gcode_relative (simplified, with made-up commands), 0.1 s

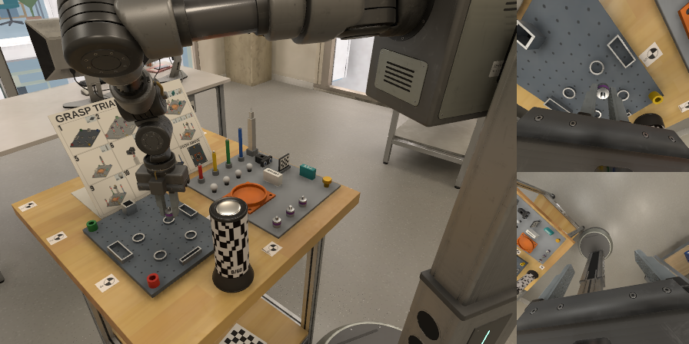R 330 -201 489, 0 0 -100, 0 -100 0, 110. L 281 588 75, 0 0 -100, -44 -90 0, 20. Base. Camera -428 604 601, 80 -28 -53, -34 -94 -1

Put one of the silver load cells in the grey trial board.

T2 G91 G1 X-3.2 Y20.2 Z-0.4 A-0.1 B0.0 C2.3 S0.0
